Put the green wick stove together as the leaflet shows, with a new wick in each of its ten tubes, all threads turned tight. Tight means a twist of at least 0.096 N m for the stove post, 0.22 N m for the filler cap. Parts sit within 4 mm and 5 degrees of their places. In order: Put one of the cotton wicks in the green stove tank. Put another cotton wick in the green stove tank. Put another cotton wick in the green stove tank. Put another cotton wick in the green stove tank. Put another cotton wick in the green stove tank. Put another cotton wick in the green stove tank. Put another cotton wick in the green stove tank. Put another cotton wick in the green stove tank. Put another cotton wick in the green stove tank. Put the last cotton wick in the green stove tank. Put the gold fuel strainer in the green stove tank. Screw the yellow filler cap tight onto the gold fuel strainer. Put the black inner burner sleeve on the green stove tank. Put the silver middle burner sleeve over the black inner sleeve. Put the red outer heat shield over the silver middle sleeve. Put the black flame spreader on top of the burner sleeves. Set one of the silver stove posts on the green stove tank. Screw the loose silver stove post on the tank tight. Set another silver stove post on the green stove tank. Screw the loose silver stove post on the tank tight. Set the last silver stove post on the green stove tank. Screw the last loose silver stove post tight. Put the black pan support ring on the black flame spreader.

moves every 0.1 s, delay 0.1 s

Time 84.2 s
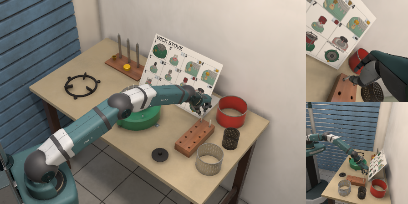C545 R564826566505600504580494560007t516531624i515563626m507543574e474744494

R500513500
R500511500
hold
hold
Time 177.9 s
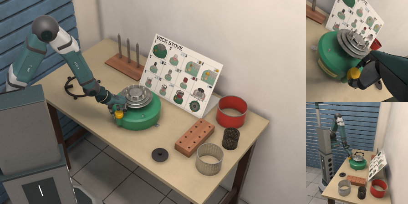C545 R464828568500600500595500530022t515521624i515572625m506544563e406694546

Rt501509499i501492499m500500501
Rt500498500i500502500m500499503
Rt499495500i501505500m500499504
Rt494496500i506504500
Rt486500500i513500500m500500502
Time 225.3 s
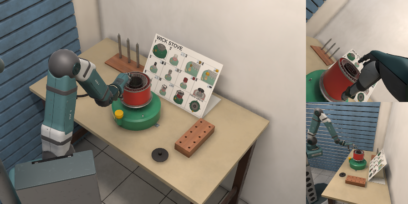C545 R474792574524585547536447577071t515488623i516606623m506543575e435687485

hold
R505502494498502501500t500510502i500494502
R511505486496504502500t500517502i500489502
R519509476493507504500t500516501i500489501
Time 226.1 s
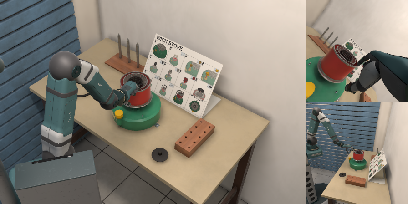C545 R486798559522592532551461577041t515509625i515587626m506543574e437685479

R535517458489513508500t500511500i500489500
R535519458490513509500t500509500i500488500
R535522459490513509500t500498500i500498500
R533526460490513509500t500505499i500493499m500500499
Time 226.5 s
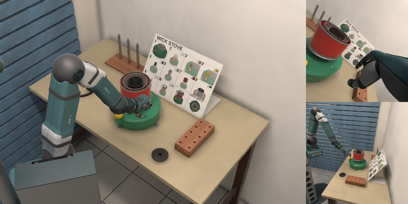C545 R498806542514598515568479570020t515522625i515573626m506543574e442686478

R532531462491512509500t500501499i500497499m500501500
R528538466494510507500t500508498i500490498m500500499
R523543471496509503500t500502500i500497500m500500501
R517546478498506501500t500503500i500498500m499500500
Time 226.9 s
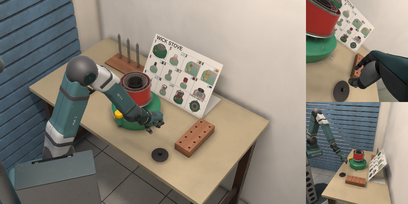C545 R509820528504600503580495560014t515526623i515567624m506543574e455692482

R512544485499504500500t500499501i500501501m500500501
R506535491t500503500i500496500m500500499
R503524495500501499500t500499500i500502500m500500501
R501511498t500499500i500501500
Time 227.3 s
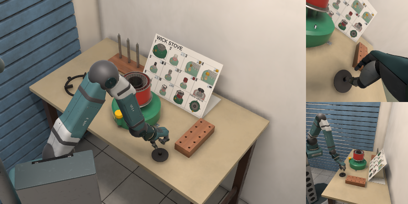C545 R513837523504600502583496556012t515527624i516566625m506543574e467701488

Rm500500501
hold
hold
R500500500
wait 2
R500506500
R499513500
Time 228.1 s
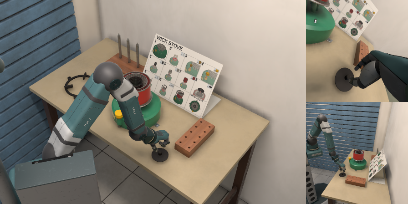C545 R513838522504600502583495556014t515526624i516568625m506543575e468703488

R499517501
R499516501
R499514500
R499511500
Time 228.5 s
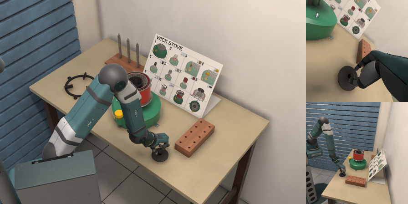C545 R513844522504600502583496556015t515526624i516568625m506543575e473708491

R499507500
hold
hold
Rt500504500i500496500
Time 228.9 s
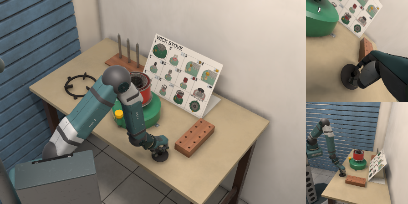C545 R512847522504600502583495556014t515526624i516568625m506543575e474709492

hold
Rt500504500
Rt500504500i500496500
Ri500496500
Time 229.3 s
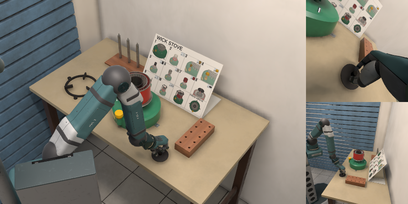C545 R512847522504600502583495556008t515530624i516564625m506543575e474709492

Rt500503500i500496500
Rt500503500i500496500
Rt500503500i499500500
Rt499500500i500498500
Rt500504499i501495498m500500498
R501498500t500506498i501491497m500500497
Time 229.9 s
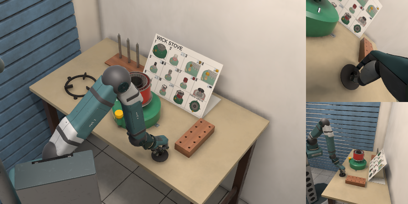C545 R512847522504600502583495556004t515533624i515561626m506543574e474709492

R500491500m500500497
R500481500t501508498i501493498m500500497
R500467500m500500497
R500455500m500500497
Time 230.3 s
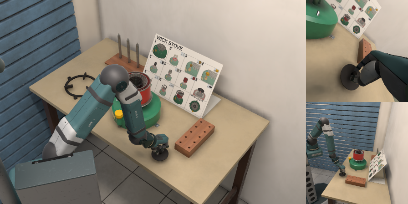C545 R513839523504600502583495556003t515533624i516559625m506544571e469703489

R499447502500500501500m500500497
R498445504500499501500
R496446509500498500500m500500497
R494447515500496500500
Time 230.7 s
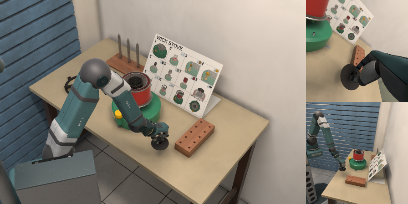C545 R512817524504600503582495557003t515533624i516559625m507544568e452690478

R490451524500494500500m500500497
R487456532500492500500
R484463538500490501500m500500497
R482468543500489501500
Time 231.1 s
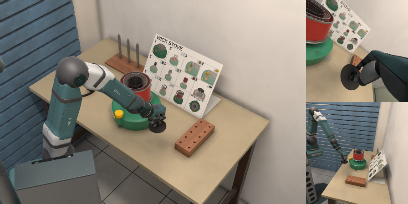C545 R508801534504600503577495564003t515533624i516559625m507544565e439684473

R480474547500489500500
R478479550500489500500m500501499
R477484552500489500500
R477486553500489500500
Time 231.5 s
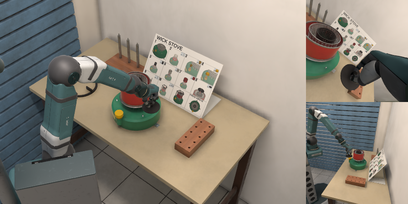C545 R500790552503600503566496575003t515533624i516559625m507544563e437685476

R477488553501489500500
R476489553501490500500
R476491553501491501500
R476494552500491501500
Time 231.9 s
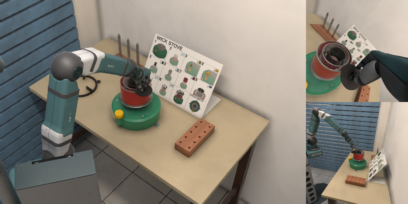C545 R492785573503600503554496584003t515533624i516559625m507545562e438687484

R479501546500492500500
R483508536501494500500
R490513522
R495514510501499500500
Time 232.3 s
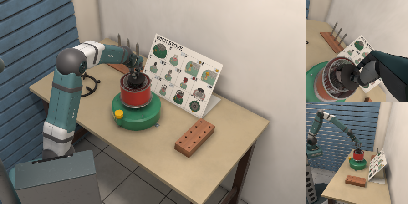C545 R485786590502600503545496589003t515533624i516560625m507545562e439691493

R498510502
hold
hold
hold
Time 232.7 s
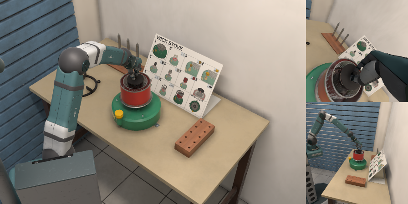C545 R484790591502600504545496589003t515533624i516559625m507545562e440692495

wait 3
R500503501
R499506501
R499508501
R499508500t501506499i501495499
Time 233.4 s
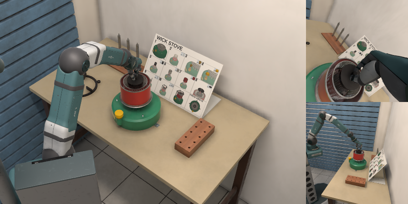C545 R484791592502600504545496589003t515533624i516559625m507545562e440693496

R500505500t500502500i500498500
Rt500499500i500501500
Rt500497500i500503500
Rt500495500i500505500
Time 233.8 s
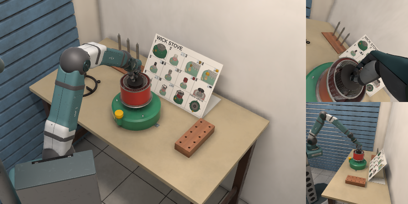C545 R484793592502600504545496589005t515532625i516561626m507545562e440693496

Rt500492500i500508500m500499505
Rt500495500i500505500
Rm500499509
hold
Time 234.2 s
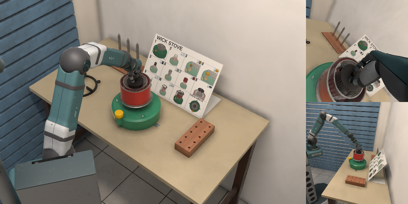C545 R484793592502600504545496589015t515526625i516568625m507544567e440693496

Ri499500500m499500506
R500498500m499500502
R500491500m500500502
R500483500
